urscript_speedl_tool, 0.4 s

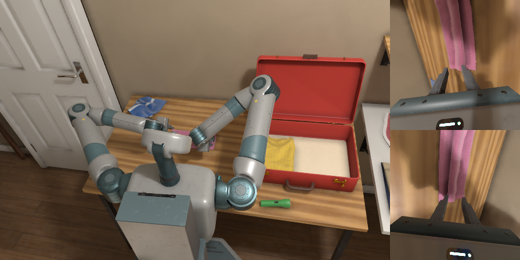R -62 1239 1124, 16 77 62, 18 -64 74, 42. L -268 1230 1180, 16 78 61, -19 63 -75, 42. Base. Camera 2050, -8 72 69, 99 11 0

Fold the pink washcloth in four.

speedl(in_tool([-0.001, 0.022, -0.048, 0.23, -0.01, 0.00]), a=5) # right
rq_move(172) # right
speedl(in_tool([0.001, -0.024, -0.047, -0.23, 0.00, 0.00]), a=5) # left
rq_move(171) # left
set_base([0.000, 0.000, 0.000])
